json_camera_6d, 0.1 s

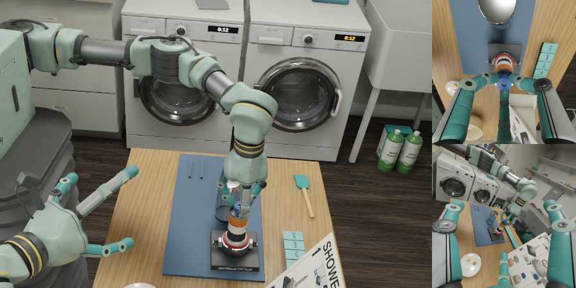R -172 89 799, 51 -37 77, 85 36 -39, 142, tips 0 -82 147, 71 41 147, -71 41 147. L 53 131 1079, -7 80 59, 84 -27 48, 21, tips 0 19 146, 16 -8 146, -17 -9 147. Camera 899, 7 -80 -59
{"right": {"position": [-0.172, 0.089, 0.799], "rotation": [0.131, -0.856, -0.499, 0.847, 0.358, -0.392], "gripper": 0.142, "thumb": [0.000, -0.082, 0.147], "index": [0.071, 0.041, 0.147], "middle": [-0.071, 0.041, 0.147]}, "left": {"position": [0.053, 0.131, 1.079], "rotation": [-0.544, -0.530, 0.651, 0.836, -0.273, 0.476], "gripper": 0.021, "thumb": [0.000, 0.019, 0.146], "index": [0.016, -0.008, 0.146], "middle": [-0.017, -0.009, 0.147]}}

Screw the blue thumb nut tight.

{"right": {"position": [-0.173, 0.089, 0.799], "rotation": [0.130, -0.857, -0.499, 0.848, 0.357, -0.393], "gripper": 0.142, "thumb": [0.000, -0.082, 0.147], "index": [0.071, 0.041, 0.147], "middle": [-0.071, 0.041, 0.147]}, "left": {"position": [0.053, 0.131, 1.079], "rotation": [0.025, -0.586, 0.810, 0.997, 0.078, 0.025], "gripper": 0.007, "thumb": [0.000, 0.009, 0.142], "index": [0.002, -0.001, 0.139], "middle": [-0.002, -0.003, 0.140]}}
